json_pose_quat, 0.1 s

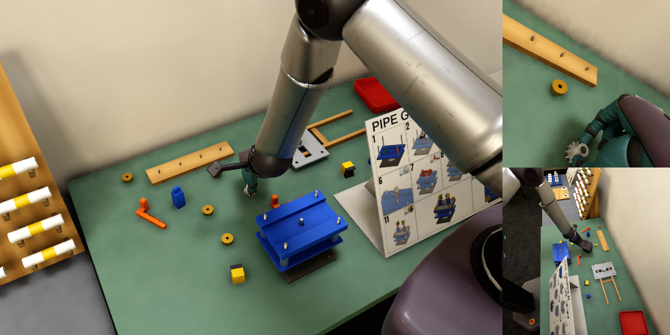R 587 15 25, 0 0 -100, 90 -44 0, 4, tips 16 34 123, 16 63 124, 6 44 71, -10 40 63, -21 39 57. Camera 64 433 807, 53 -43 -73, -63 -78 0
{"arm": {"position": [0.587, 0.015, 0.025], "rotation": [0.000, 0.847, 0.531, -0.002], "gripper": 0.004, "thumb": [0.016, 0.034, 0.123], "index": [0.016, 0.063, 0.124], "middle": [0.006, 0.044, 0.071], "ring": [-0.010, 0.040, 0.063], "little": [-0.021, 0.039, 0.057]}}

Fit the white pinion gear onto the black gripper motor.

{"arm": {"position": [0.587, 0.015, 0.024], "rotation": [0.002, 0.847, 0.531, -0.003], "gripper": 0.014, "thumb": [0.014, 0.026, 0.124], "index": [0.015, 0.067, 0.126], "middle": [0.006, 0.044, 0.073], "ring": [-0.010, 0.040, 0.066], "little": [-0.021, 0.039, 0.059]}}
